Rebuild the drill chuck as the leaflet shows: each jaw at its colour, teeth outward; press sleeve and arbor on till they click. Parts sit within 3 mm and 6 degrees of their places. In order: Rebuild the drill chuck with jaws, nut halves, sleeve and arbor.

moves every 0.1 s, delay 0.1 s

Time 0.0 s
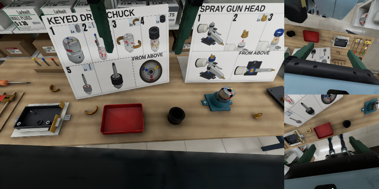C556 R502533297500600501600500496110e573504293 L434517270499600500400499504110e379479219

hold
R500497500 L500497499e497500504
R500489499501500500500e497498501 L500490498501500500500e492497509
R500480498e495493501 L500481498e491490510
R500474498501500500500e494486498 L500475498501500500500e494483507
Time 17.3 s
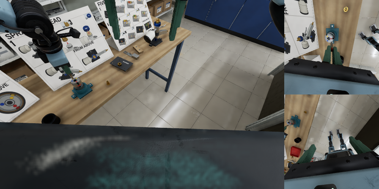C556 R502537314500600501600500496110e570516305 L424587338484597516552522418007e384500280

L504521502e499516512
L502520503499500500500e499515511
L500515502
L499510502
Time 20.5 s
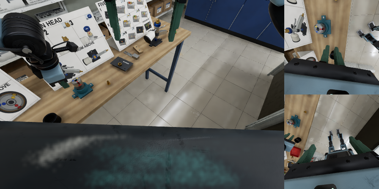C556 R502538315500600500600500496110e570517305 L426589321484598515552521417016e376503273

hold
hold
hold
L500500500
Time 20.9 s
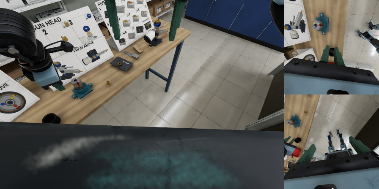C556 R502537315500600501600500496110e570516305 L426586317484598515552521417016e375502270

B501503504
B503507510
B505512518
B507516525
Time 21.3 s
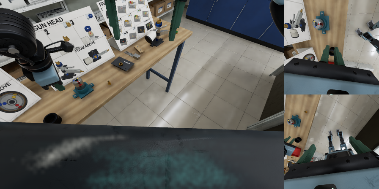C556 R502537315500600501600500496110e569516305 L425586317483597515552521417016e374502270

B508521532
B510525537
B511528542
B512530547
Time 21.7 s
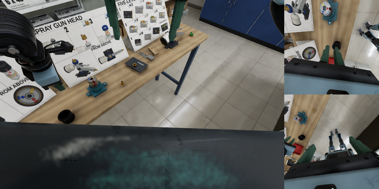C556 R502537315500600501600500496110e569516305 L426586317484598515552521417016e375502270

B513533551
B513535554
B514537556
B514537557
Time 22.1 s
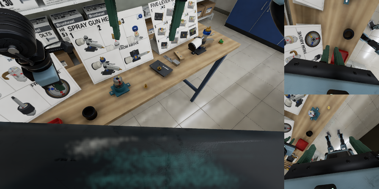C556 R502537315500600501600500496110e570516305 L426586317484598515552521417016e375502270

B514537557
B514537555
B514535553
B513533551
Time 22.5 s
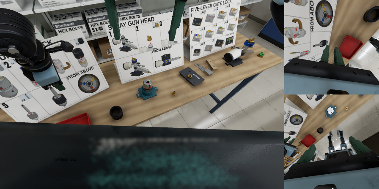C556 R502537315500600500600500496110e570516305 L426586317484598515552521417016e375502270

B512531547
B511528543
B509524538
B508521532
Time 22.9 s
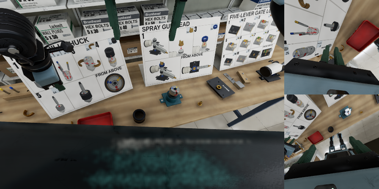C556 R502537315500600500600500496110e570516305 L426586317484598515552521417016e375502270

B507517525
B505512518
B503507511
hold
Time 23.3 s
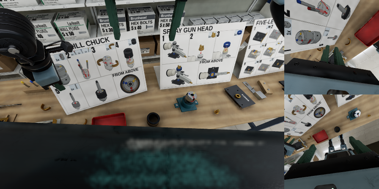C556 R502537315500600501600500496110e570516305 L426586317484598515552521417016e376502270

hold
hold
hold
hold
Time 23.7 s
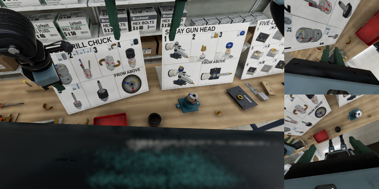C556 R502537315500600501600500496110e570516305 L426586317484598515552521417016e375502270

L486500498502487497500
L473500496504473495503
L468501495504468494500
L466501495504466494500
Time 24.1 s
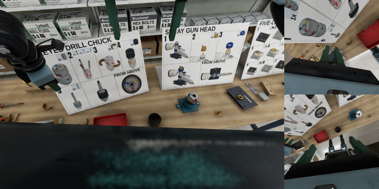C556 R502537315500600501600500496110e570516305 L420586316485598514568521430019e370505265

L466500497504466494500
L467500499504466494500e480529474
L468501500503466495500e483530478
L467501502503465495503
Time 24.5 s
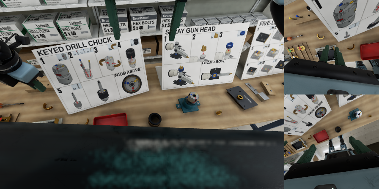C556 R502537315500600501600500496110e570516305 L405586315488598513596515475019e360516253

L468501505503465495500
L468500508503466495500
L469500511502466495500
L469500512502466495500
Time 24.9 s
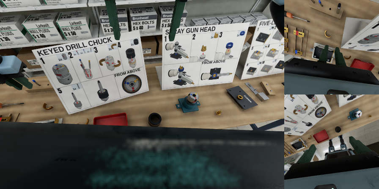C556 R502537315500600501600500496110e570516305 L391586318490599511596506528022e356528246

L470501514502466496500
L472502516502466496500
L474504518502466496500
L475505519502465496500
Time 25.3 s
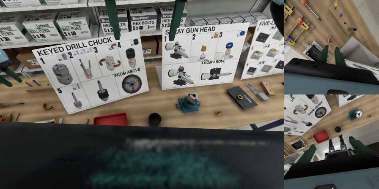C556 R502537315500600501600500496110e570516305 L378587324493599509569498573022e356528246

L477506521502465496500
L478508523502466496500e508489521
L480510524501466497500e510490524
L482511525501465497500
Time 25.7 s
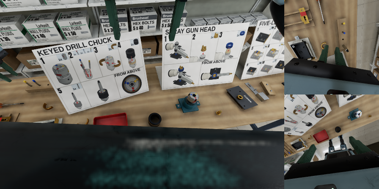C556 R502537315500600501600500496110e570516305 L368590333495600508521493597022e359521254

L483511526501466496500
L484513525501466496500
L486516523501466497500
L489519519501468497500
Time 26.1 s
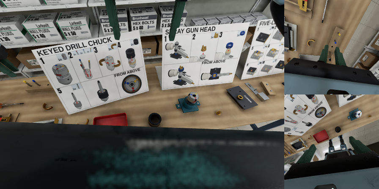C556 R502537315500600501600500496110e570516305 L360595344498600506468494595022e365519267

L493521513501474498500
L497520506500481499500
L499513502500490499500
hold
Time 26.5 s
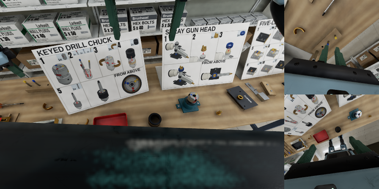C556 R502537315500600501600500496110e570516305 L357604350499600505433496574022e370522276

hold
L500500499500500500500
hold
hold
